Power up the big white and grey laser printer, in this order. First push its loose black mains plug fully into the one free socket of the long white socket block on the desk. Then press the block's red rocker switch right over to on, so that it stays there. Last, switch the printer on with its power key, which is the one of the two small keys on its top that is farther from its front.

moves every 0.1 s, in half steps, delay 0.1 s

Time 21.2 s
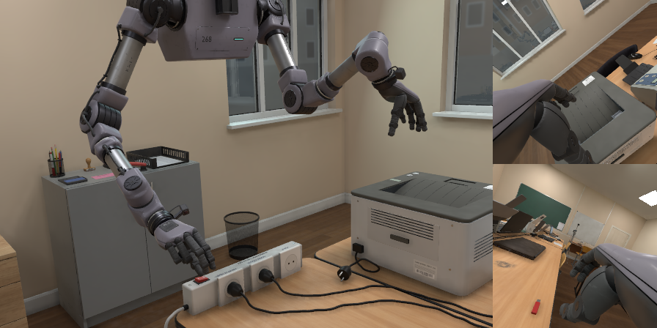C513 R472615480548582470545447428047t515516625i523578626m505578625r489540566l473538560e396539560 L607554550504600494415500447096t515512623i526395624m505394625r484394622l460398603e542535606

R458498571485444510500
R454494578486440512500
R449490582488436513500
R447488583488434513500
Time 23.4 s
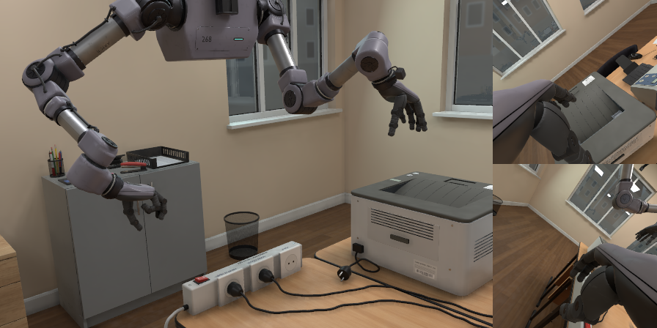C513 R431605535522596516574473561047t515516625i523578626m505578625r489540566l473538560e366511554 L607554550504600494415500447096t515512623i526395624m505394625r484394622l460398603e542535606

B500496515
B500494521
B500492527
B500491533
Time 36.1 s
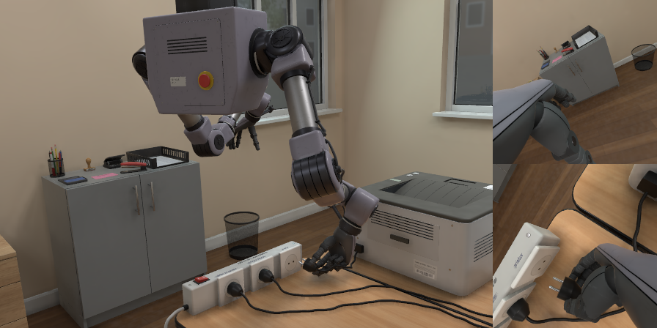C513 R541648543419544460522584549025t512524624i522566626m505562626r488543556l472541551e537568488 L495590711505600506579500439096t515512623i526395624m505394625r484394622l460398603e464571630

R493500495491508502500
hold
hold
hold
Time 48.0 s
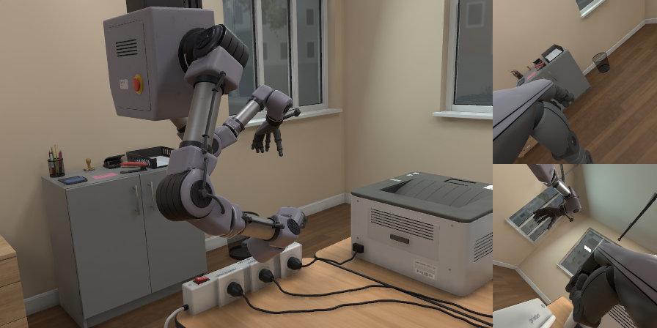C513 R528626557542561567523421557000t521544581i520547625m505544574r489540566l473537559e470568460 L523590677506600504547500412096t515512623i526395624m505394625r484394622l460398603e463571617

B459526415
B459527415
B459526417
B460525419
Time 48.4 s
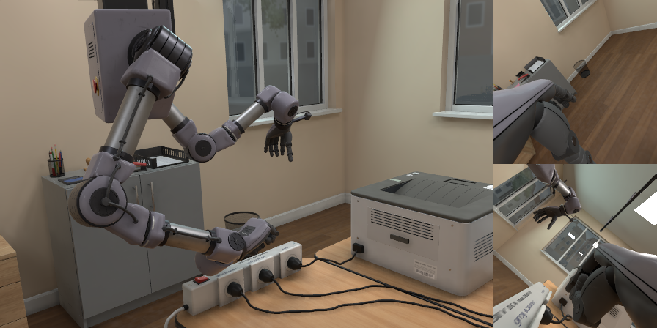C513 R505625533559561553538421549000t521544581i520547625m505544574r489540566l473537559e417568455 L533590650507600502521500402096t515512623i526395624m505394625r484394622l460398603e458571607

B462523423
B465522429
B468520435
B471517442
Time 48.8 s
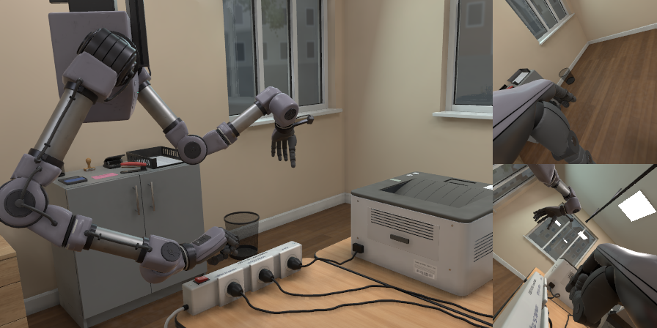C513 R486626520568561541546421541000t521544581i520547625m505544574r489540566l473537559e388568460 L535590630507600500503500400096t515512623i526395624m505394625r484394622l460398603e454571603

B475515449
B478512457
B483510466
B487507475
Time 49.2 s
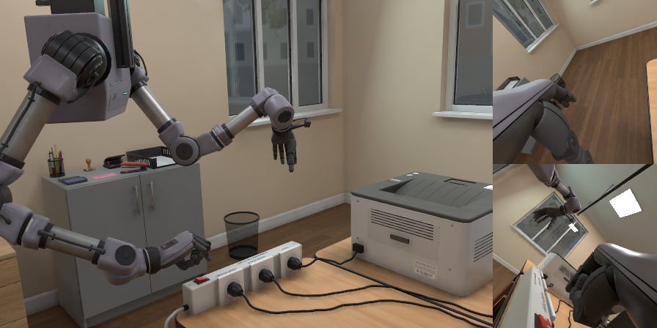C513 R470626514573561531551421534000t521544581i520547625m505544574r489540566l473537559e364568468 L534590615507600499489500401096t515512623i526395624m505394625r484394622l460398603e450571600

B493504485
hold
hold
hold
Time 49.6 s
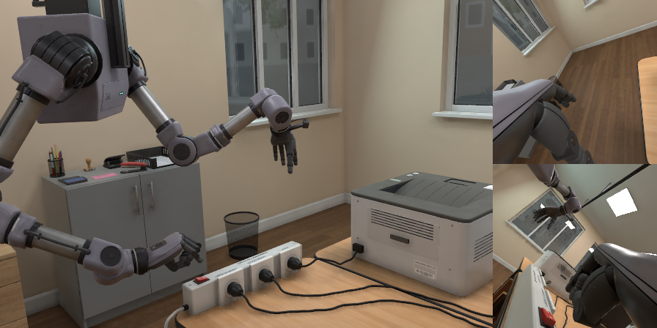C513 R466626512574561528553421532000t521544581i520547625m505544574r489540566l473537559e356568472 L534590611507600499485500401096t515512623i526395624m505394625r484394622l460398603e449571599

hold
hold
hold
R497510497
R493522495
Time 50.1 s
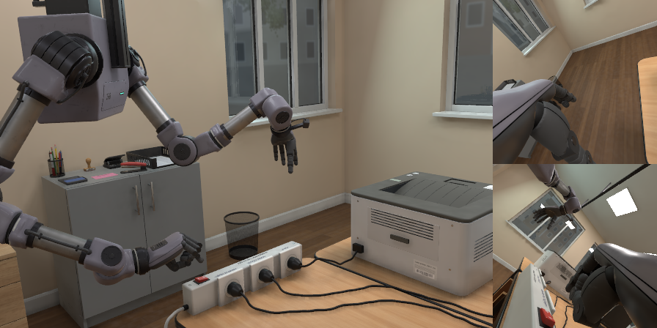C513 R466626512574561528553421532000t521544581i520547625m505544574r489540566l473537559e356568472 L534590611507600499485500401096t515512623i526395624m505394625r484394622l460398603e449571599

R490534495
R492540497
R495538497
R497530497
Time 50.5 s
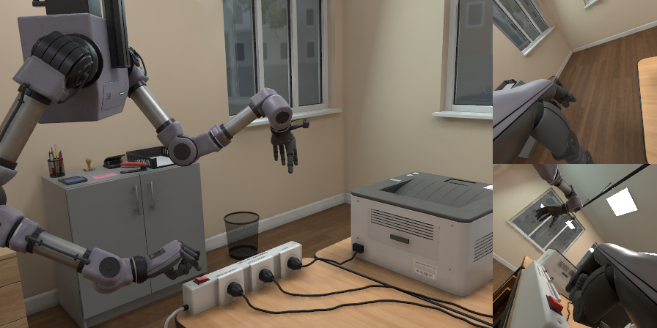C513 R465632511574561528552421532000t521544581i520547625m505544574r489540566l473537559e358570473 L534590611507600499485500401096t515512623i526395624m505394625r484394622l460398603e449571599

R499522498
R500516500
R500512500
R500510500
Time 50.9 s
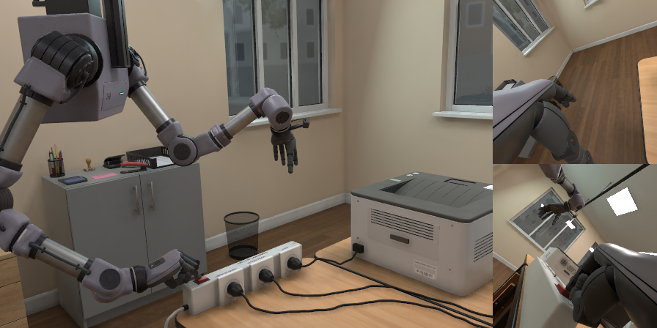C513 R464637511574561528552421532000t521544581i520547625m505544574r489540566l473537559e360572475 L534590611507600499485500401096t515512623i526395624m505394625r484394622l460398603e449571599

hold
R501504502
R501498502
R501492502
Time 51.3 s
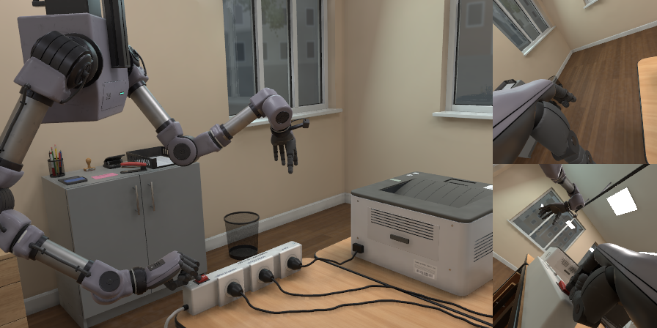C513 R464637511574561528552421532000t521544581i520548625m505544574r489540566l473537559e360572475 L534590611507600499485500401096t515512623i526395624m505394625r484394622l460398603e449571599

R501480502i500498499
R501468502
R500456500i500501500
R500452500i500501500
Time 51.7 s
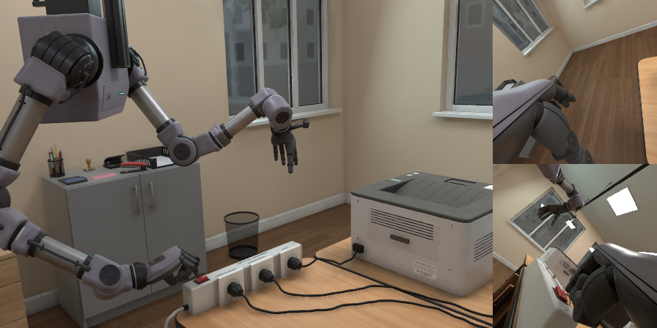C513 R464633511574561528553421532000t521544581i520546624m505544574r489540566l473537559e358570473 L534590611507600499485500401096t515512623i526395624m505394625r484394622l460398603e449571599

R500458500i500499500
R500470500
R500482500i500499500
Ri500501500
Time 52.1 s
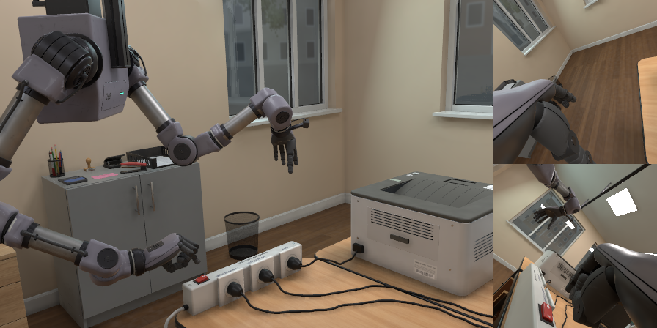C513 R464625511574561528553421532000t521544581i520546624m505544574r489540566l473537559e355567469 L534590611507600499485500401096t515512623i526395624m505394625r484394622l460398603e449571599

hold
hold
R516502500
R533500498501498502500
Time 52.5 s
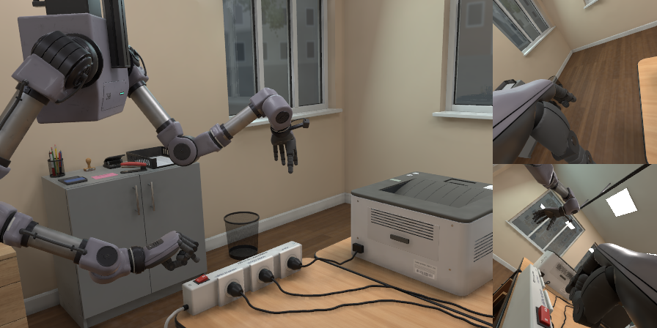C513 R464624511574561528553421532000t521544580i520545624m505544574r489540566l473537559e355567469 L534590611507600499485500401096t515512623i526395624m505394625r484394622l460398603e449571599

R559496494
R580492489501502504500
R599486480503508503500
R609478476503510500500
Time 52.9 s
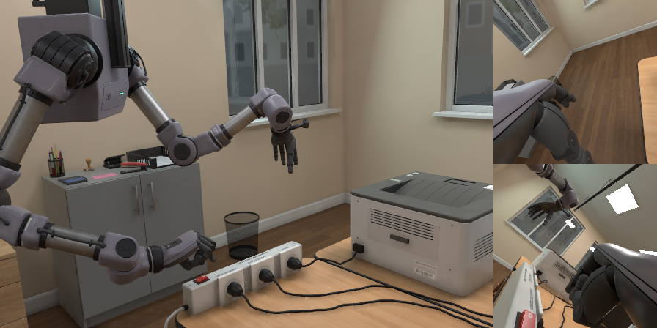C513 R478624509573562529554422531000t521544580i520545624m505544574r489540566l473537559e362571469 L534590611507600499485500401096t515512623i526395624m505394625r484394622l460398603e449571599

R607474471503514500500
R603470469506518500500
R596470467507520499500
R593470467509520498500
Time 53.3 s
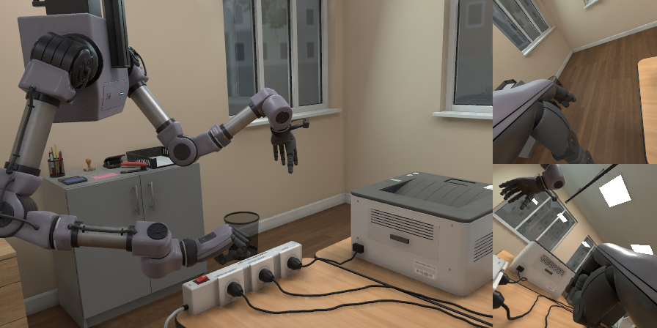C513 R502617502576560523557420521000t521544580i520545624m505544574r489540566l473537559e378578470 L534590611507600499485500401096t515512623i526395624m505394625r484394622l460398603e449571599

R592470465510522499500
R593468464510526499500
R590470464511528501500
R588472461511526501500
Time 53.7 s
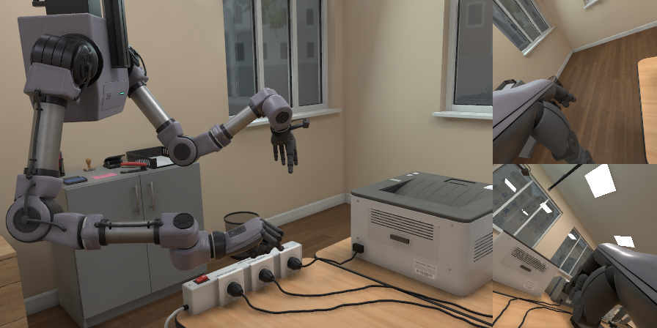C513 R519612495580558516558419507000t521544580i520545624m505544574r489540566l473537559e388581471 L534590611508600499485500401096t515512623i526395624m505394625r484394622l460398603e449571599

R591472458511528501500
R589472459510528502500
R591472461510530502500
R592472460510530502500
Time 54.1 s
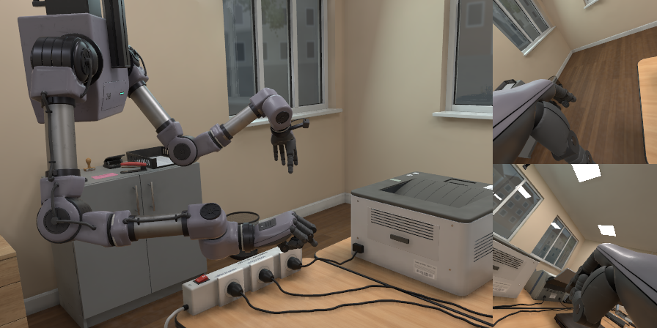C513 R540605485581558504558420487000t521544580i520545624m505544574r489540566l473537559e407582475 L534590611507600499485500401096t515512623i526395624m505394625r484394622l460398603e449571599

R592470460511532504500
R591470458511532504500
R594472455514534504500
R597472453515538502500
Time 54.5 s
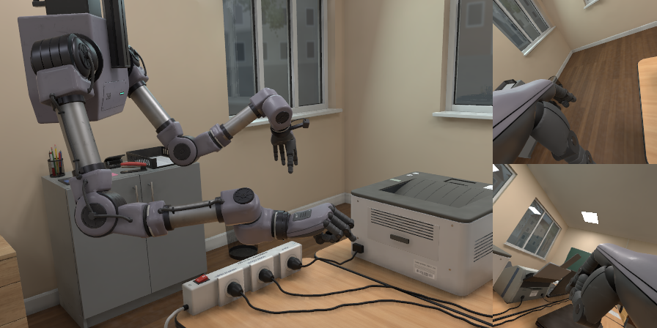C513 R557600476580560493555422470000t521544580i520545624m505544574r489540566l473537559e421581478 L534590611508600499485500401096t515512623i526395624m505394625r484394622l460398603e449571599

R589472457513538499500
R576472463511534498500
R553478475507526496500
R532482482505518496500
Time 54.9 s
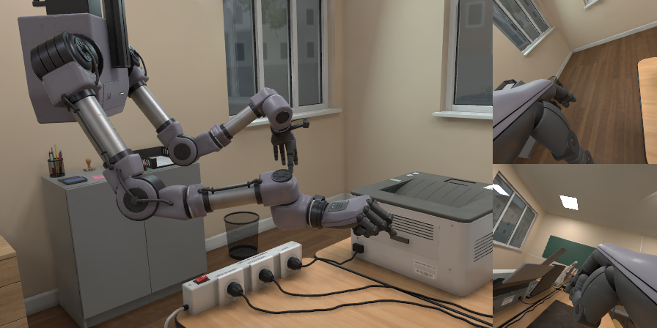C513 R574594467577560480545426450000t521544580i520545624m505544574r489540566l473537559e441575485 L534590611508600499485500401096t515512623i526395624m505394625r484394622l460398603e449571599

R516492491503510497500
hold
hold
hold
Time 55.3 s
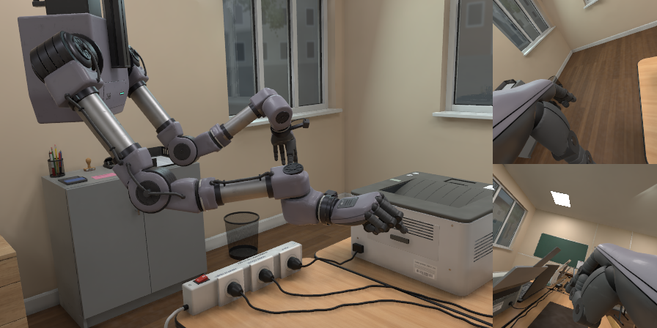C513 R577593465577559476540426446000t521544580i520545624m505544574r489540566l473537559e448572488 L534590611507600499485500401096t515512623i526395624m505394625r484394622l460398603e449571599

hold
hold
B502501503
B508506513
B516512527
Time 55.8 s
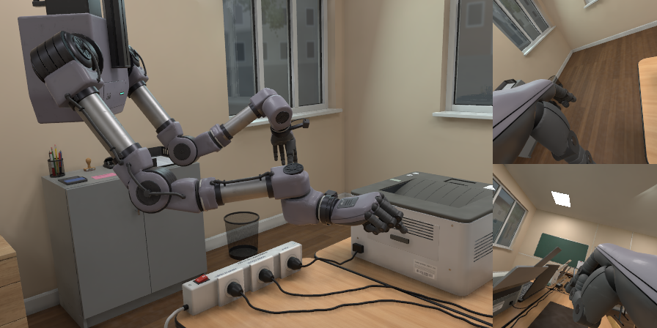C513 R579593467577560477541426447000t521544580i520545624m505544574r489540566l473537559e449572489 L534590613507600499486500401096t515512623i526395624m505394625r484394622l460398603e449571600

B525520542
B532525554
B538531565
B541534572
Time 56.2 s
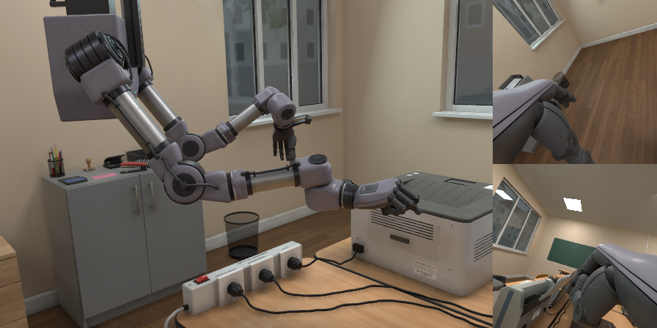C513 R601593506580559489548426453000t521544580i520545624m505544574r489540566l473537559e470572508 L536590644508600500501500400096t515512623i526395624m505394625r484394622l460398603e454571618

B543537577
B543537577
B544537577
B541534572
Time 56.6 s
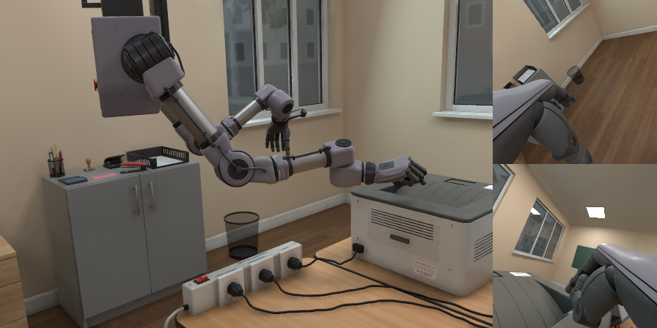C513 R622593562580559504557426463000t521544580i520545624m505544574r489540566l473537559e490572534 L531590684507600501520500402096t515512623i526395624m505394625r484394622l460398603e456571640

B537531565
R497500497500500500500 B531526555
B524520543
B516512528
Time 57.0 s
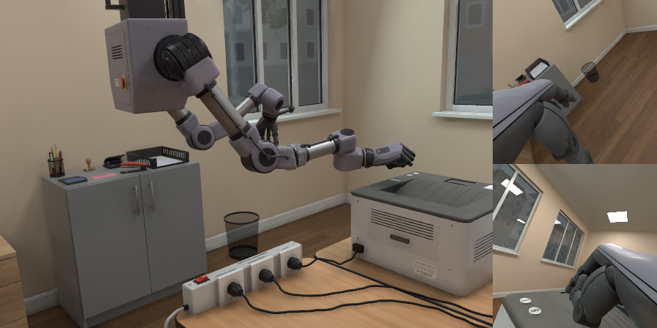C513 R632592616578559518562426474000t521544580i520545624m505544574r489540566l473537559e507572567 L520589720507600503537500407096t515512623i526395624m505394625r484394622l460398603e454571664

B508506514
hold
R499502496
hold
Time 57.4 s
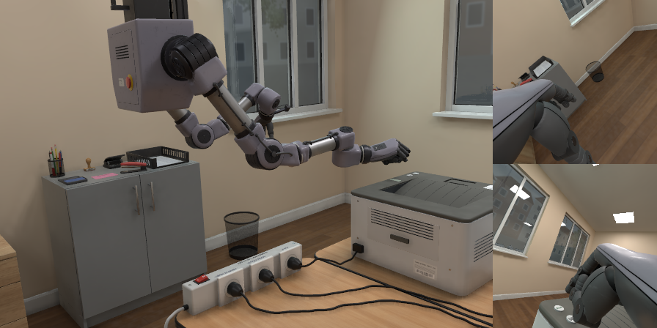C513 R632593626578559521563426476000t521544580i520545624m505544574r489540566l473537559e511572576 L517590726507600503541500409096t515512623i526395624m505394625r484394622l460398603e452571670

hold
hold
hold
R503508495
R508516488
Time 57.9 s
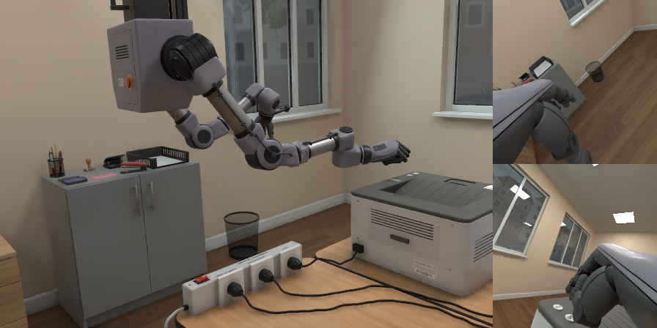C513 R632593626578559521563426476000t521544580i520545624m505544574r489540566l473537559e511572576 L517590726507600503541500409096t515512623i526395624m505394625r484394622l460398603e452571670

R513528481
R514536477
R513536481
R508532488
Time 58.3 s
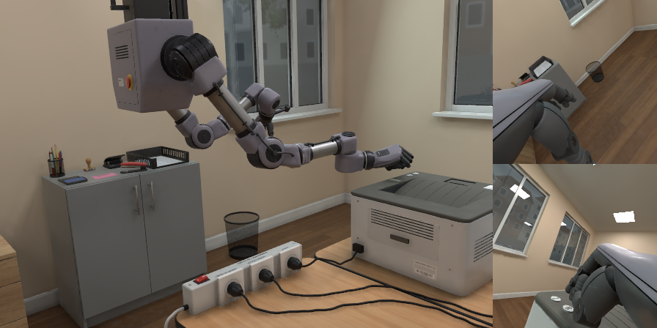C513 R635599622578559521563426476000t521544580i520545624m505544574r489540566l473537559e513570576 L517590726507600503541500409096t515512623i526395624m505394625r484394622l460398603e452571670

R502526496
R500518500
R500512500
R500510500
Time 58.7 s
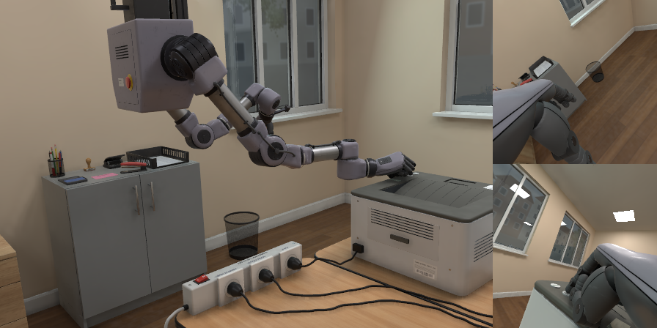C513 R635603621578559522563426476000t521544580i520545624m505544574r489540566l473537559e514569578 L517590726507600503541500409096t515512623i526395624m505394625r484394622l460398603e452571670

Ri500502501
R497508500t499500500
R497500497i500503501
R497488497
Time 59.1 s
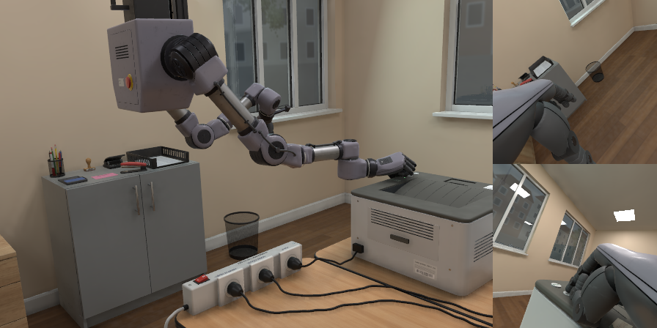C513 R636603622577560522564427476000t521545580i520547624m505544574r489540566l473537559e514569578 L517590726507600503541500409096t515512623i526395624m505394625r484394622l460398603e452571670

R497466497
R496446498i500501500
R482432494i500501500
R461432489
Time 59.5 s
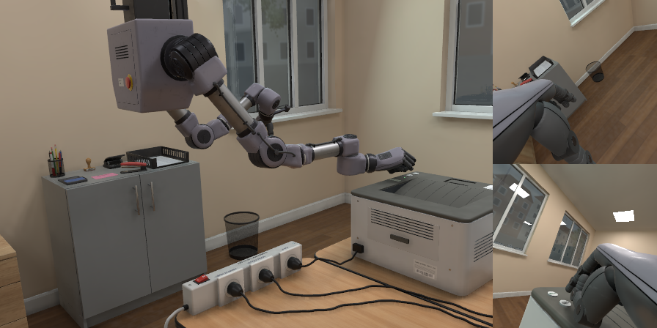C513 R635597621578560521563426476000t521544580i520546624m505544574r489540566l473537559e513571575 L517590726507600503541500409096t515512623i526395624m505394625r484394622l460398603e452571670

R439436482i500502501
R429446480i500502501
R440460483
R455470488
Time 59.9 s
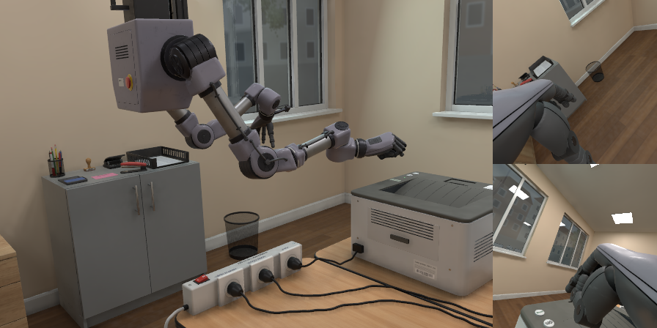C513 R624584618578560521563426476000t521544580i520547624m505544574r489540566l473537559e505577564 L517590726507600503541500409096t515512623i526395624m505394625r484394622l460398603e452571670

R479484494
hold
hold
hold
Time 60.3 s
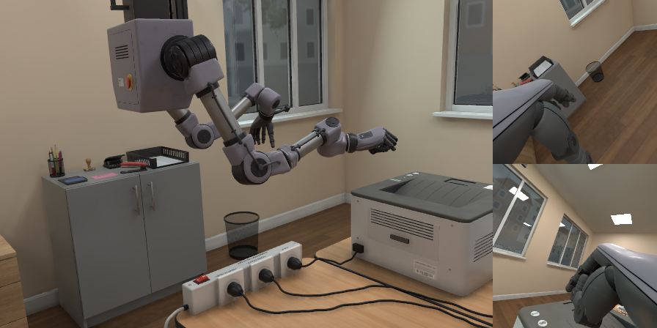C513 R618580617578559521563426476000t521544580i520547625m505544574r489540566l473537559e501578560 L517590726507600503541500409096t515512623i526395624m505394625r484394622l460398603e452571670

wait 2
Rt500500507i501509502m500500504r500500501
Rt499493528i502528505m500504521r500498513l500498506
Rt496469542i504541503m500526543r500510538l500501527
Rt495447533i504546498m500552544r497546553l496525546
Rt496452515m500551527r495563540l489556539
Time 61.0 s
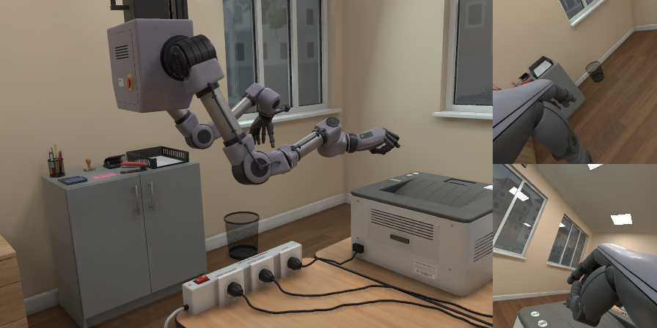C513 R618580617578559521563426476008t519536608i523571629m505548599r489538583l474535569e501578560 L517590726507600503541500409096t515512623i526395624m505394625r484394622l460398603e452571670

Rt499475502m500533508r495554516l488558517
Rt500491499i501512497m500516500r498523501
Rt500497499m500509499r499510498l497515494
Rl498507496
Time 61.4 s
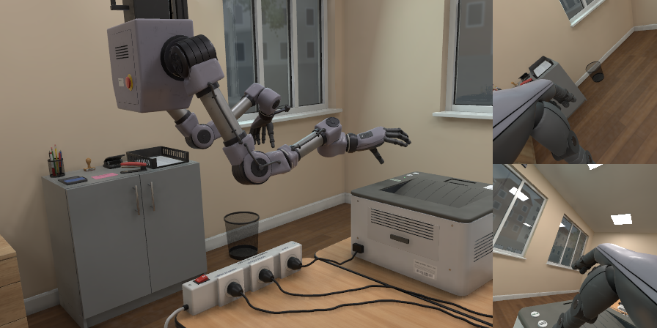C513 R618580617578559521563426476096t515490624i525601626m505602626r484602623l462596606e501578560 L517590726507600503541500409096t515512623i526395624m505394625r484394622l460398603e452571670

hold
Rm500501500
hold
hold
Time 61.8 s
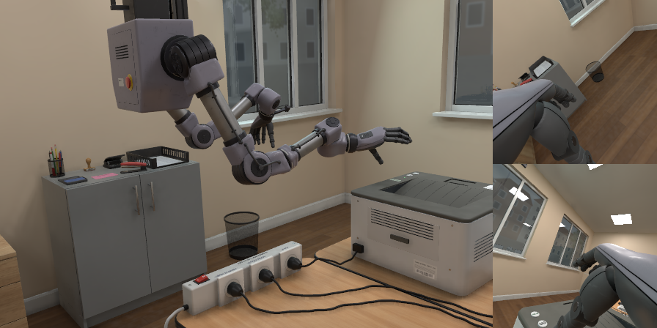C513 R618580617578559521563426476096t515488623i526604625m505606625r484606622l460602603e501578560 L517590726507600503541500409096t515512623i526395624m505394625r484394622l460398603e452571670

hold
hold
hold
hold
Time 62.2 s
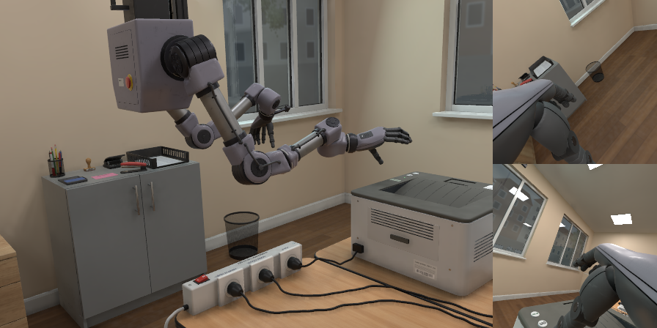C513 R618580617578559521563426476096t515488623i526604625m505606625r484606622l460602603e501578560 L517590726507600503541500409096t515512623i526395624m505394625r484394622l460398603e452571670

hold
hold
hold
hold
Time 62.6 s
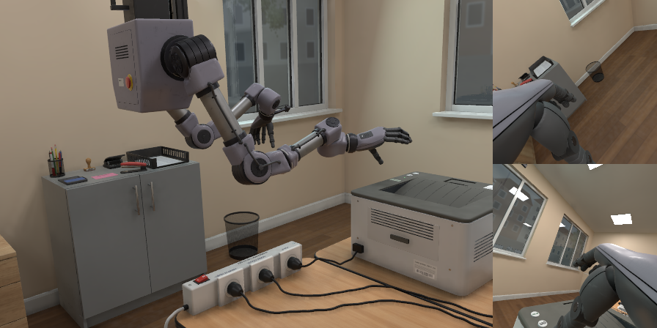C513 R618580617578559521563426476096t515488623i526604625m505606625r484606622l460602603e501578560 L517590726507600503541500409096t515512623i526395624m505394625r484394622l460398603e452571670

done
